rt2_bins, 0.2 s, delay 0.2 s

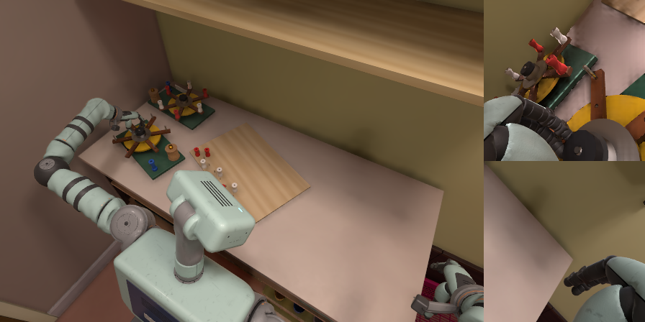R 324 -455 332, 0 0 -100, 100 0 0, 81, tips 13 -10 103, 18 89 104, 3 90 105. L 470 618 92, 1 0 -100, -99 14 -1, 27, tips 23 -18 104, 19 -62 106, 4 -55 105. Base. Camera 25 -220 919, 51 35 -79, 53 -84 -3

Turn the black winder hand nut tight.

0 128 128 128 128 128 128 0 128 128 128 128 128 128 128 128 128 128 128 128 128 128 128 155 128 129 128 128 127 128 128 126 128 128 128 128
